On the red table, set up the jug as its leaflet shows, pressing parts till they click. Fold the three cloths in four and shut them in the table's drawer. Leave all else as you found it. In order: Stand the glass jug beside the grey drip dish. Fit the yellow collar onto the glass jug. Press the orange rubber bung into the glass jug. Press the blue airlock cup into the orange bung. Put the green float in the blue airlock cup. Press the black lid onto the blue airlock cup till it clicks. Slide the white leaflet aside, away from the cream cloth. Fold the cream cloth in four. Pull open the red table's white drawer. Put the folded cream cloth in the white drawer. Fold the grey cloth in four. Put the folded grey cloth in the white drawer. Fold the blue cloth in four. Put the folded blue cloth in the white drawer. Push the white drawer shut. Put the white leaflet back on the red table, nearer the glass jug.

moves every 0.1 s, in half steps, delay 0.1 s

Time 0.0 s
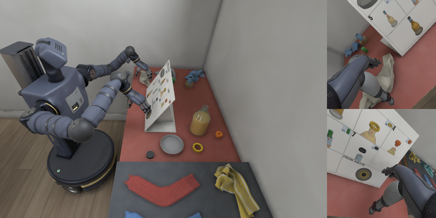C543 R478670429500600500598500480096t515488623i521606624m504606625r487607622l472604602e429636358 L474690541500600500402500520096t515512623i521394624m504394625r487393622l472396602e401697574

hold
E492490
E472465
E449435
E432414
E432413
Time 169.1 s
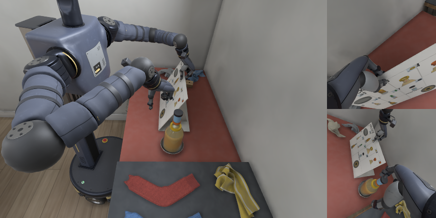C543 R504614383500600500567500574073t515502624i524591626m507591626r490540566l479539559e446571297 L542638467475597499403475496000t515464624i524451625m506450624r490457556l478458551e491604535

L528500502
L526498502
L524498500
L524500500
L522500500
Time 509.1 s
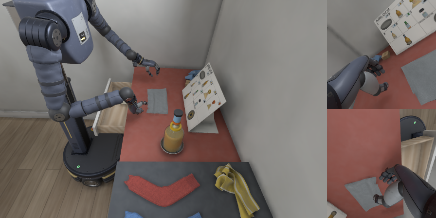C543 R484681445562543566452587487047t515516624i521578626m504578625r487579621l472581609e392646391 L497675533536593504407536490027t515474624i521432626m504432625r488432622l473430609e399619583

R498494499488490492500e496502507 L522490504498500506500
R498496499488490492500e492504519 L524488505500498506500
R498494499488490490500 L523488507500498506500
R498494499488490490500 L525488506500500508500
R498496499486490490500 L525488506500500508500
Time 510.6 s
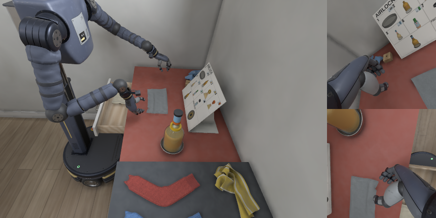C543 R482677445555552566492582443049t515515624i521579626m504579625r487579621l472581609e389646390 L516666537518598502402518488027t515474624i521432626m504432625r488432622l473430609e419615582

R498494499483488487500 L518490503500498506500
R498494499483486487500 L514492502499500504500
R498494501483486487500 L508496500
R499492502483486487500
R499494502483486487500
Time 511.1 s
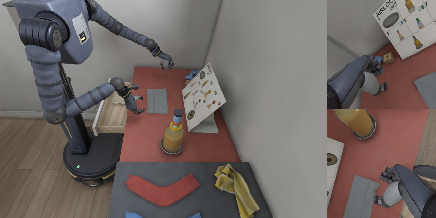C543 R481675445554555564509571431049t515515624i521579626m504579625r487579621l472581609e389645387 L520664538514599502402514487027t515474624i521432626m504432625r488432622l473430609e423613582

R499494502483486487500
R498494501483486487500
R499494502483484487500
R499494502483484487500
R499494502483484487500e508492480
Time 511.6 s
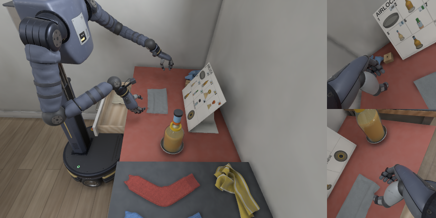C543 R481674445552559562528557423049t515515624i521579626m504579625r487579621l472581609e389644383 L520664538514599502402514487027t515474624i521432626m504432625r488432622l473430609e423614582

R499494502483484487500
R501496502483482487500
R501496504483482487500 L500500500
R501494502483482488500
R499494504485482489500
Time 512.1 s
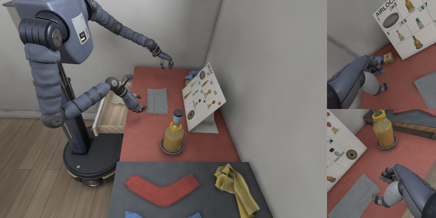C543 R481672446549562561547539421049t515515624i521579626m504579625r487579621l472581609e391643379 L520664538514599502402514487027t515474624i521432626m504432625r488432622l473430609e423613582

R501496504485480489500
R503496503485480489500
R503496505486480492500
R501496504486480492500
R503496505486478492500e522490477
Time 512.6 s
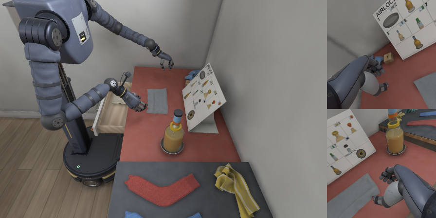C543 R481671447544567560564523427049t515515624i521579626m504579625r487579621l472581609e394641374 L520664538514599502402514487027t515474624i521432626m504432625r488432622l473430609e423613582

R504496507485478493500
R504496507485478493500
R504496507487476494500
R504498507487476496500
R506498508486476498500
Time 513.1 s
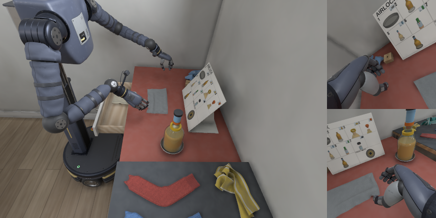C543 R482671449536572559580509440049t515515624i521579626m504579625r487579621l472581609e399638369 L520664538514599502402514487027t515474624i521432626m504432625r488432622l473430609e423614582

R506498508486476498500
R505498510488474498500e535482481
R505498510488474498500e537480480
R508498509488474498500
R507498511487474500500
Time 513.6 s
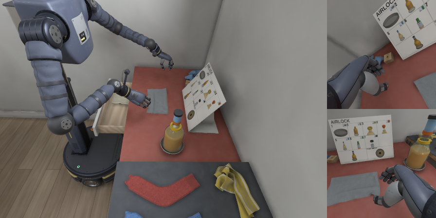C543 R483670452524579557592501460049t515515624i521579626m504579625r487579621l472581609e408634364 L520664538514599502402514487027t515474624i521432626m504432625r488432622l473430609e423613582

R509498513487474500500
R509498513487474500500
R509498513487474500500
R509498513487474500500
R509498513487474500500
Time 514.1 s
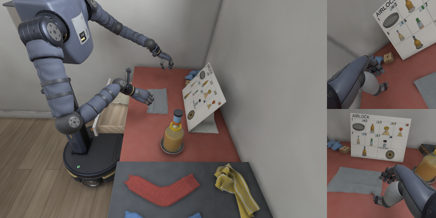C543 R485670455510586551599498484049t515515624i521579626m504579625r487579621l472581609e418630362 L520664538514599502402514487027t515474624i521432626m504432625r488432622l473430609e423613582

R510496514487472500500
R510496516489472501500
R510498516489474501500e548476502
R509498517489474501500
R510498516489476501500
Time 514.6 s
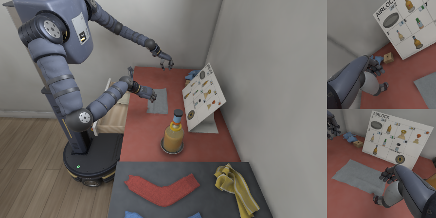C543 R487670459498591542600498509049t515515624i521579626m504579625r487579621l472581609e429625362 L520664538514599502402514487027t515474624i521432626m504432625r488432622l473430609e423613582

R507498511494484500500
R503498503
hold
hold
R504498507496490501500
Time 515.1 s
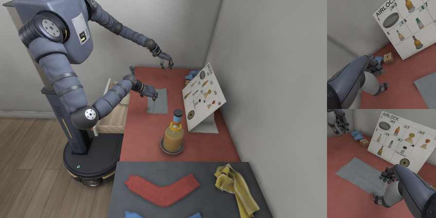C543 R488670460494592538598499519049t515515624i521579626m504579625r487579621l472581609e435622363 L520664538514599502402514487027t515474624i521432626m504432625r488432622l473430609e423613582

R508498515490478499500
R511498520490474499500
R513498519490474499500
R511496518490474497500
R511494518491474495500
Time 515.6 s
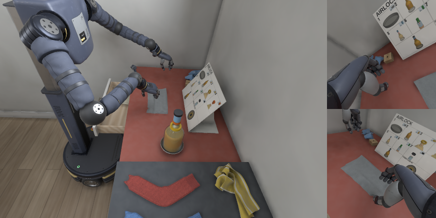C543 R491670464488595528592500538049t515515624i521579626m504579625r487579621l472581609e442618365 L520664538514599502402514487027t515474624i521432626m504432625r488432622l473430609e423613582

R511496518493474496500
R511496520493474496500
R511496520493476496500
R511498518493476496500
R511498520493476496500
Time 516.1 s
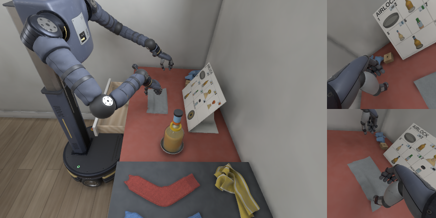C543 R493669469486597518581500559049t515515624i521579626m504579625r487579621l472581609e451613370 L520664538514599502402514487027t515474624i521432626m504432625r488432622l473430609e423613582

R511498518494476494500e529476521
R511500518495476494500
R511502518495476494500
R511504520495476494500
R511504518495478494500
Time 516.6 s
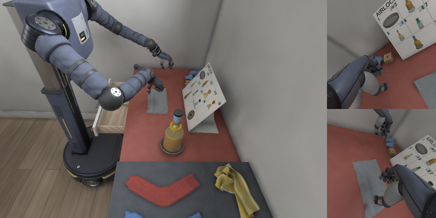C543 R497669474488599510565500576049t515515624i521579626m504579625r487579621l472581609e458608376 L520664538514599502402514487027t515474624i521432626m504432625r488432622l473430609e423613582

R510508516495478494500
R510508516497478495500
R509510517497478495500
R510512516497478495500
R510514516499478496500
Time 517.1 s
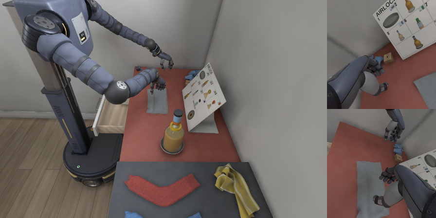C543 R500671478492600504547500588049t515515624i521579626m504579625r487579621l472581609e462605382 L520664538514599502402514487027t515474624i521432626m504432625r488432622l473430609e423613582

R510516514499480496500
R510518516499480496500
R509520513499480496500
R507522512499480496500
R507524512499482496500
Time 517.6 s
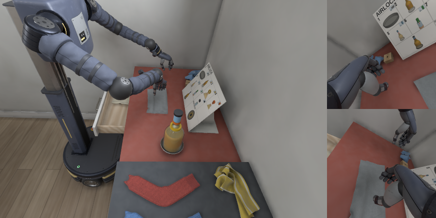C543 R502676482495600501529500596049t515515624i521579626m504579625r487579621l472581609e465605389 L520664538514599502402514487027t515474624i521432626m504432625r488432622l473430609e423613582

R509526513499482496500
R507526511499482498500
R507528511499482498500
R507528511501482498500
R505528510501482498500
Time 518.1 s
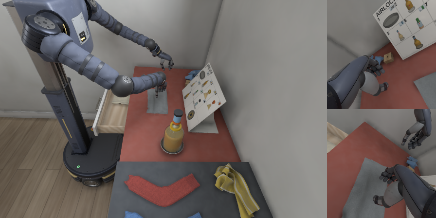C543 R505684485498600500512500599049t515515624i521579626m504579625r487579621l472581609e464609398 L520664538514599502402514487027t515474624i521432626m504432625r488432622l473430609e423613582

R506528508499484496500
R508528509499486496500
R506526508501486498500
R503514505
hold
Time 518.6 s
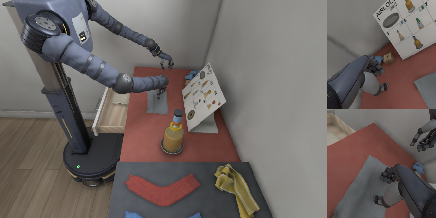C543 R506691487500600500498500600049t515515624i521579626m504579625r487579621l472581609e462613408 L520664538514599502402514487027t515474624i521432626m504432625r488432622l473430609e423613582

R500500500
hold
R500502500
R501510498500498500500
R501520498
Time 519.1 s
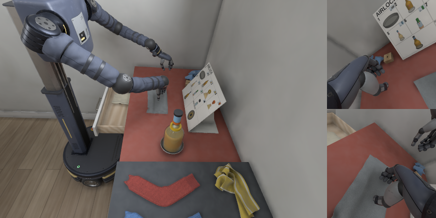C543 R506692488500600500498500600049t515515624i521579626m504579625r487579621l472581609e462613409 L520664538514599502402514487027t515474624i521432626m504432625r488432622l473430609e423613582

R500524500
R500524500
R500518500
R500512500
R500510500
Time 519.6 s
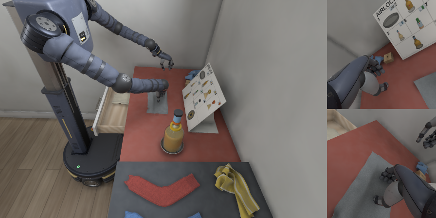C543 R506697487500600500497500600049t515515624i521579626m504579625r487579621l472581609e460615413 L520664538514599502402514487027t515474624i521432626m504432625r488432622l473430609e423613582

R500510500
R500506500498500499500
hold
hold
Rt500505500i500496500m500496500r500496500l500495500
Ri500495500r500495500l500494500
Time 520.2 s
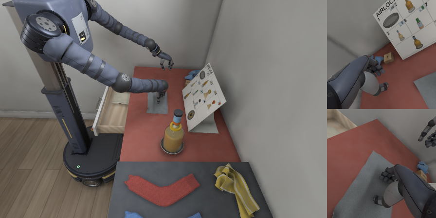C543 R506699488500600500497500600049t515514624i521579625m504579625r487579621l472581609e460616414 L520664538514599502402514487027t515474624i521432626m504432625r488432622l473430609e423613582

Rt500505500i500495500m500495500r500495500l500494500
Rt500504500i500495500m500495500r500495500l500494500
Rt500504500i500495500r500495500l500494500
Rt500504500i500495500m500496500r500495500l500494500
Rt500504500i500494500m500496500r500495500l500495500
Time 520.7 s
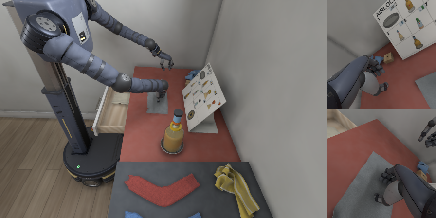C543 R506699488500600500497500600036t515521624i521572626m504572625r487572621l472572609e460616414 L520664538514599502402514487027t515474624i521432626m504432625r488432622l473430609e423613582

Rt500504500i500494500m500496500r500495500l500495500
Rt500504500i500494500m500496500r500495500l500495500
Rt500505500i500494500m500496500r500495500l500495500
Rt500505500i500494500m500496500r500495500l500495500
Rt500505500i500494500m500496500r500495500l501495500
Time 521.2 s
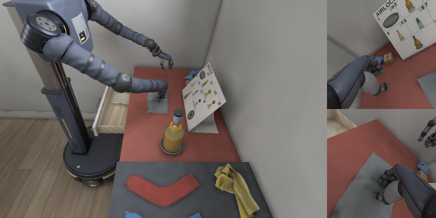C543 R506699488500600500497500600023t515526624i521564626m504566625r487564621l472563609e460616414 L520664538514599502402514487027t515474624i521432626m504432625r488432622l473430609e423613582

Rt500505500i500494500m500496500r500495500l501495500
Rt500505500i500494500m500496500r500495500l500495500
Rt500505500i500494500m500495501r500495500l500495500
Rt500505499i500493499m500495500r500495500l500495500
Rt500506500i500493499m500495500r500495500l500495500
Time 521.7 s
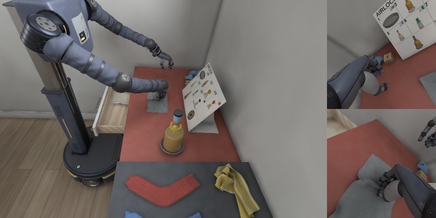C543 R506699488500600500497500600009t515533625i521556626m504559625r487556622l472555609e460616414 L520664538514599502402514487027t515474624i521432626m504432625r488432622l473430609e423613582

Rt500506500i500493499m500494500r500495500l500495500
Rt500506500i500497499m500495500r500495500
Rt500502499m500494499r500496500
Rm500493499
Rt501508498i500496499m500498499
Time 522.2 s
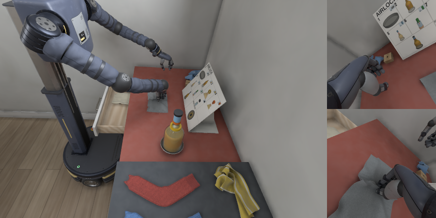C543 R506698487500600499497501600001t514536626i521550626m504553626r487548622l472549609e460616414 L520664538514599502402514487027t515474624i521432626m504432625r488432622l473430609e423613582

Rt501514496i500495498m501499498
Rt502517496i499493498m501499498
hold
hold
hold
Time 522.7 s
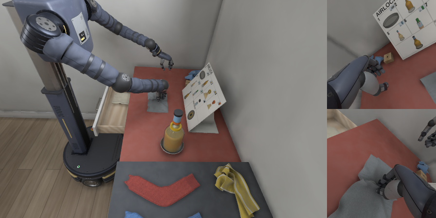C543 R506699487500600499497501600000t515537625i521551626m504553626r487547622l472549609e460616414 L520664538514599502402514487027t515474624i521432626m504432625r488432622l473430609e423613582

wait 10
R500494500t502518494i499490497m500495498
R500486500t502519493i499489496e509492484
R500480500m500494497e512488481
R500478500e509488484
R501474498
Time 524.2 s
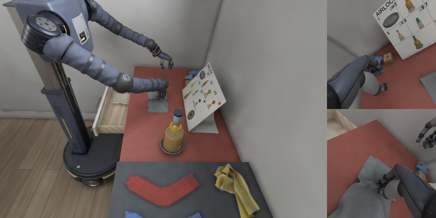C543 R506696487500600499497501600000t515538625i521551626m504553626r487547622l472549609e461614412 L520665538514599502402514487027t515474624i521432626m504432625r488432622l473430609e423614582

R499474498502500501500
R500472500
R500470500
R501470498
R498470499
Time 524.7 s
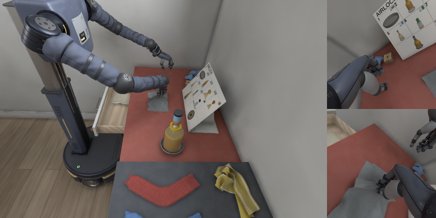C543 R507689487500600500497500600000t515537625i521551626m504553626r487547622l472549609e463612407 L520664538514599502402514487027t515474624i521432626m504432625r488432622l473430609e423613582

R498470499
R498468499
R496468499
R496468499
R494468500e509480484
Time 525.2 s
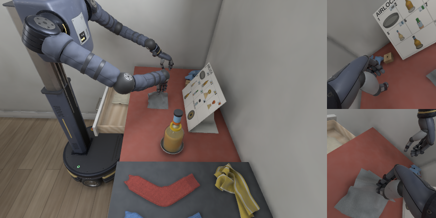C543 R506680487500600500497500600000t515537625i521551626m504553626r487547622l472549609e465608402 L520664538514599502402514487027t515474624i521432626m504432625r488432622l473430609e423613582

R494468500e511478485
R494470500
R494470500
R494470500
R494470500
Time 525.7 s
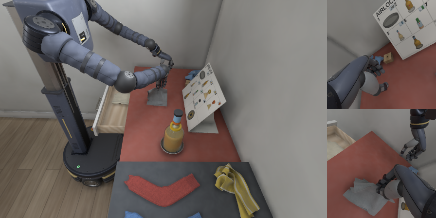C543 R504672487500600500497500600000t515537625i521551626m504553626r487547622l472549609e468603398 L520664538514599502402514487027t515474624i521432626m504432625r488432622l473430609e423614582

R492472500
R492474500
R494476500
R494478500
R494480498
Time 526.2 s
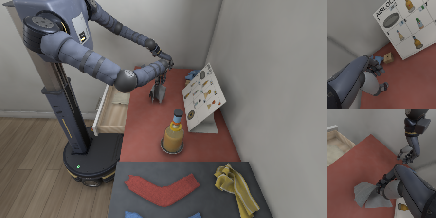C543 R503665487500600500497500600000t515537625i521551626m504553626r487547622l472549609e469600395 L520664538514599502402514487027t515474624i521432626m504432625r488432622l473430609e423614582

R496482501
R498488501
hold
hold
hold
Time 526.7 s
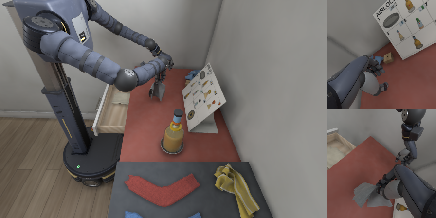C543 R502661487500600500497500600000t515537625i521551626m504553626r487547622l472549609e469598394 L520664538514599502402514487027t515474624i521432626m504432625r488432622l473430609e423614582

hold
hold
hold
hold
hold
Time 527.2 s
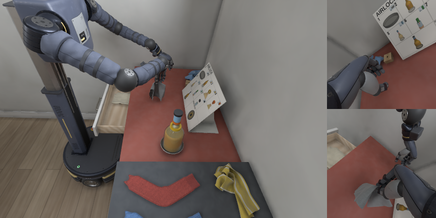C543 R502661487500600500497500600000t515537625i521551626m504553626r487547622l472549609e469598394 L520664538514599502402514487027t515474624i521432626m504432625r488432622l473430609e423614582

hold
hold
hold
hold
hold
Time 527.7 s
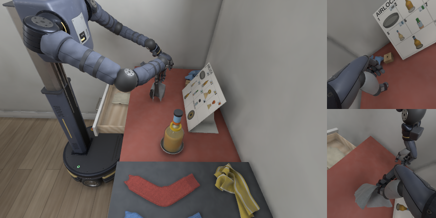C543 R502661487500600500497500600000t515537625i521551626m504553626r487547622l472549609e469598394 L520664538514599502402514487027t515474624i521432626m504432625r488432622l473430609e423614582

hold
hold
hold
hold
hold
